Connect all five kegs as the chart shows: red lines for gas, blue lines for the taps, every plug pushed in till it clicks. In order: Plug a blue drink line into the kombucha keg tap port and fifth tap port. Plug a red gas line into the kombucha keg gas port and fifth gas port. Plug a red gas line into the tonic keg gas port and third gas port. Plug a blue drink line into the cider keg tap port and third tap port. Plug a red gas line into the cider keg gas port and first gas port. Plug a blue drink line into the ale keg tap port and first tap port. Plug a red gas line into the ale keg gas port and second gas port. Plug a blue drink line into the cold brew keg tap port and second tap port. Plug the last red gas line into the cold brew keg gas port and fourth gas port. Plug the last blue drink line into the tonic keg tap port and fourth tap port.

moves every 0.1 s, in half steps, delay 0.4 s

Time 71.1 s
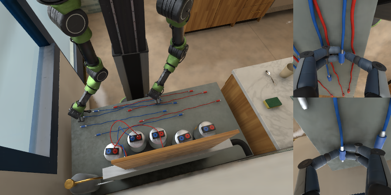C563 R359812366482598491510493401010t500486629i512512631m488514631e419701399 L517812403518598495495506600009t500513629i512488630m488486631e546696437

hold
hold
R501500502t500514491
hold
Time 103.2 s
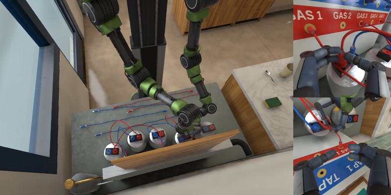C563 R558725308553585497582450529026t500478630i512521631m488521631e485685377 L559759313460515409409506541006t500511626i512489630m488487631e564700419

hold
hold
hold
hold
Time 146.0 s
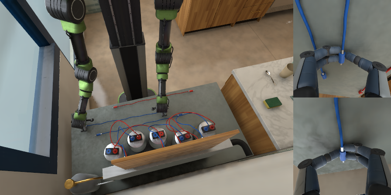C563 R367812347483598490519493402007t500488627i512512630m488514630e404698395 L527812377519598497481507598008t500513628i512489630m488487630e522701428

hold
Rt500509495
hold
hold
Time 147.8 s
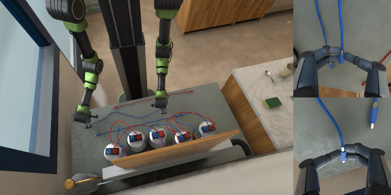C563 R387802350495598479507479402007t500489627i512512630m488514630e413701416 L526795375519597487493515599006t500511626i512489630m488487630e523700443

R649452536476522463500 L508388487485540496500
R645444538475522462500 L509390484483540497500
R644438539473524460500 L509390482483540497500
R641432538475524459500 L510390479485540496500
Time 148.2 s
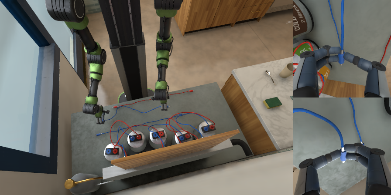C563 R414797355511593466487467406006t500490626i512512630m488514630e415699434 L528776372515595474516524596006t500511626i512489630m488487630e524698454

R637426536477522458500 L511392476486540497500
R633420534480520456500 L511396466486542497500
R631416531482520455500 L513400458489544498500
R630412522483520453500 L514410442491544497500
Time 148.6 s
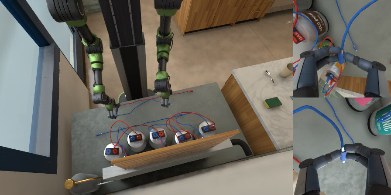C563 R440786361524583449466458416006t500490626i512512630m488514630e406694450 L529756369509592462539532586006t500511626i512489630m488487630e524696461

R631410513485520452500 L517422428494544499500
R630408497488520450500 L519442413498546501500
R628408480490520449500 L523458401501544502500
R619412452491522451500 L524474392504544502500
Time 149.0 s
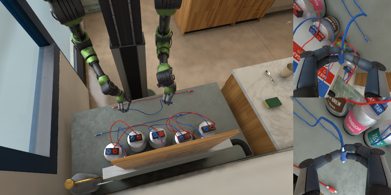C563 R464771366535568436445460427006t500490626i512512630m488514630e386691450 L531738362498589454560537571006t500511626i512489630m488487630e522697459

R611418428492522452500 L526484391507542503500
R601432406494524456500 L526490391507540503500
R592446389495524460500t500511494i500489494m500488494 L524494392507540503500
R582468374492520467500t500509495i500490495m500490495 L523498391507538503500
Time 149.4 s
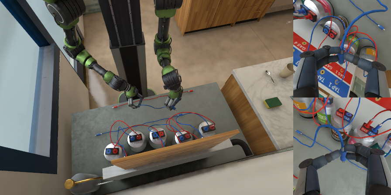C563 R486755362544552427426474437006t500490626i512512630m488514630e381693437 L534729345485589457577538551006t500511626i512489630m488487630e521701441

R572486366486514471500t500511494i500489494m500489494 L523500394509538503500
R557504366478506478500t500512492i500487493m500487493 L521502402507532503500
R543512373474502483500t500514491i500486492m500486492 L519502413506528501500
R513520400477500487500 L514506431503518501500
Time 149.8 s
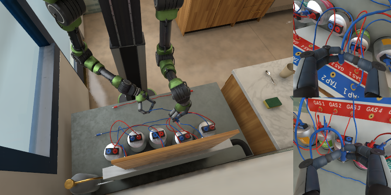C563 R503745343544538419414492449007t500489627i512512631m488514631e396699428 L539728325473590467587538533006t500511626i512489630m488487630e524700418

R483526435483502489500 L511508447
R472522468 L505508468500504500500
R479510490t500510494i500489494m500489494
R490502499497500499500t500509495i500490495m500490495
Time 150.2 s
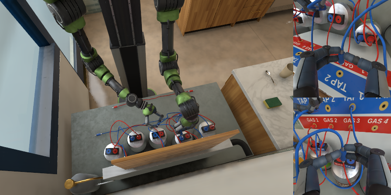C563 R512747320546522414412496452006t500490627i512512631m488514630e413701415 L542729309466591477591538518006t500511626i512489630m488487630e528696400

R497500502
Ri500490494
hold
hold
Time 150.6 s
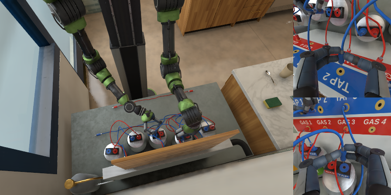C563 R508749315546517413412497453006t500489627i512512631m488514631e415701413 L543731304466591477591538516006t500511626i512489630m488487630e529694396

L498498501
hold
hold
R497498502 L497496502
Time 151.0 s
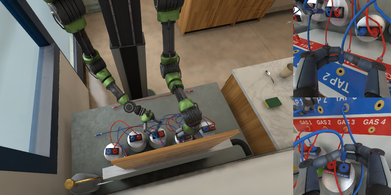C563 R508750315546517413412496453007t500489627i512512631m488514631e415701413 L543731304466591477591538517006t500511626i512489630m488487630e529694396

R497498502
hold
L498498504
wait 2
R501512502 L502498489
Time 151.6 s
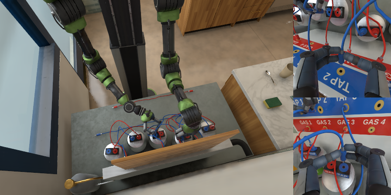C563 R508749315546517413412496453007t500489627i512512631m488514631e415701413 L543730304466591477591538517006t500511626i512489630m488487630e529694396

R501524502498500501500 L505498475500498500500
R502534499 L508498466
R502534499 L510498465
R500530500 L508498468
R498524504 L505496475
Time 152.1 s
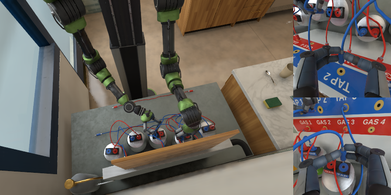C563 R508751315546517413412496453007t500489627i512512631m488514631e416701413 L543730303466591477591538517006t500511626i512489630m488487630e529693395

R498514504
hold
L498498501
Rt500511494i500489494m500488494
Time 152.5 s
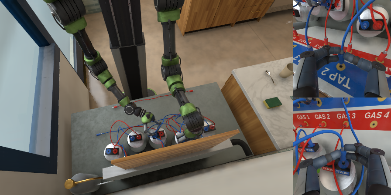C563 R508757315546517413412496453007t500489627i512512631m488514631e418701410 L545731297466591477591538517006t500511626i512489630m488487630e531691389

Rt500513492i500487493m500487493
Rt500514491i500486492m500486492
hold
R498500501
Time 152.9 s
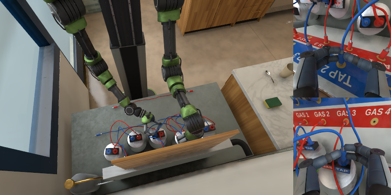C563 R508758315546516413412496453007t500489627i512512631m488514631e418701409 L545730296466591477591538517006t500511626i512489630m488487630e531690388

R498504501 L501498497
R498510501 L500498493
R498514501 L502498489
R498516501 L503500486
R500514500 L503500483
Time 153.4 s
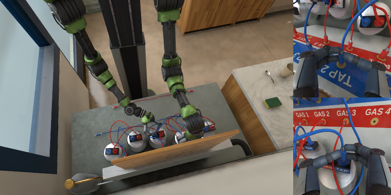C563 R508758315546517413412496453006t500490627i512512631m488514631e419701409 L545730296466591477591538517006t500511626i512489630m488487630e531690388

R500516500 L503500486
R498518501 L503498486
R498518501 L504498485
hold
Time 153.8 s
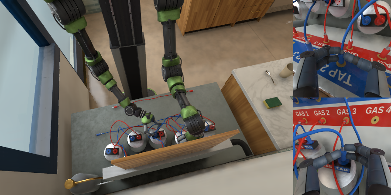C563 R508759315546516413412495453006t500490627i512512631m488514631e420700408 L545730294466591477591538517006t500511626i512489630m488487630e531689387

L503498486
R498510501
hold
hold
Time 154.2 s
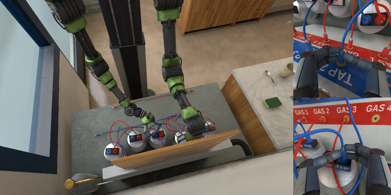C563 R509761315546516412412495453006t500490626i512512631m488515631e421700407 L546730294466591477591538517006t500511626i512489630m488487630e531689386

R498506501 L499498496
R498504501t500509494i500490494m500489494 L501498497t500490494i500509494m500510494
Rt500499499i500499497m500497497 Lt500500499i500499498m500502498
R496502508t500490503i500507500m500505500 L502494503t500509503i500492500m500494500
R482494534t500488503i500509500m500506500 L514468522500496500500t500511503i500490500m500493500
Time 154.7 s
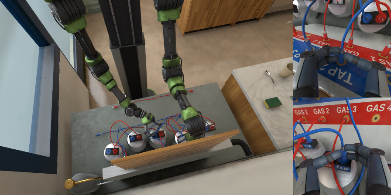C563 R509761315546516413412495453006t500490626i512512631m488514631e421700407 L546730293466591477591538517006t500511626i512489630m488487630e531688385

R464482569t500488503i500509500m500507500 L526444550498492501500t500511503i500491501m500492500
R450462598t500495501i500505500m500505500 L533446596498482501500t500505502i500496501m500496501
R441450614499498503500i500501500m500502500 L533468632499474503500t500501500m500499500
R433454619499490513500t500501500 L532494652499468503500t500499500
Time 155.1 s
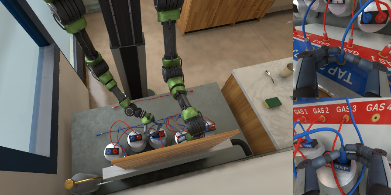C563 R508761316546517413412496453018t500482628i512517630m488518630e419701409 L547729293466591477591538518018t500518628i512483630m488482630e532689386

R429468617499482524500m500499500 L534510655499466503500
R426490612502474535500 L533522651499464503500
R426504605504472543500 L534530645502464503500
R423520594508472548500 L534536645502464503500
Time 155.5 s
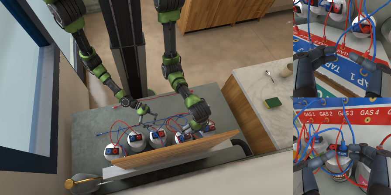C563 R498754335547519414413493451027t500477629i512521630m488522630e402700426 L553722313469590471587540530027t500523629i512479631m488479631e531696401

R421530584512474550500 L535542647504462502500
R419540573514476550500 L535548647507460503500
R420548563516476552500 L536552644507460503500
R421554555516476552500 L539562638508458502500
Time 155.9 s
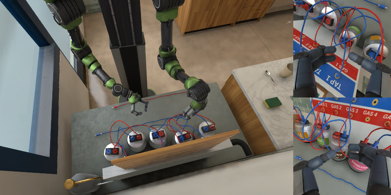C563 R485754354554533423426475438026t500478629i512521630m488521630e387694441 L559727339474590464577541548026t500522629i512479631m488479630e526701423

R423560547518476553500 L539572630510456501500
R425562543518478553500 L540586622513456501500
R426564537518478553500 L542598614514456500500
R425564535520478552500 L543608604516454499500
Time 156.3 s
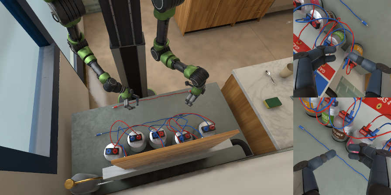C563 R471763367551556435447461425026t500478629i512521630m488521630e384689452 L566736364482590461562541567026t500522629i512479631m488479630e515700440

R427564534520478552500 L542614599517454496500
R427564534521478553500 L540616596516454494500
R430566535521476553500 L536620594514454493500
R430566532521476553500 L533622593513454491500
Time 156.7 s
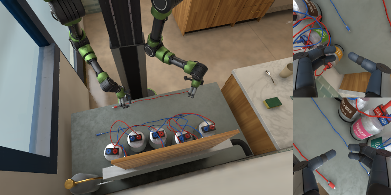C563 R457774375538577449471457414026t500478629i512521630m488521630e387689454 L574752385491593465541536584026t500522629i512479631m488479630e505699445

R430566532522478550500 L530622593514454488500
R433562530521478549500 L528620589513454487500
R436560530519480547500 L526616586512456485500
R447550525517482539500 L523600574510462486500
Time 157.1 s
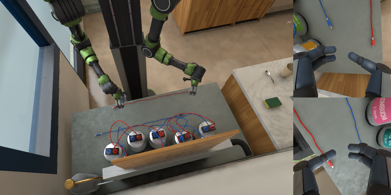C563 R443786381517591463497463407026t500478629i512521630m488521630e390692450 L581773402503596471516528595026t500522629i512479631m488479630e502698442

R460538519514486532500 L519578557508470490500
R476522511508492519500 L511546534506482494500
R489510505504496509500 L506522516
hold
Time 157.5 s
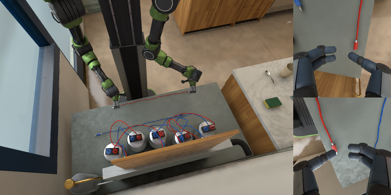C563 R431797387494597474518476405026t500478629i512521630m488521630e392695442 L585794418516597480492522597026t500522629i512479631m488479630e504699438

hold
hold
hold
hold
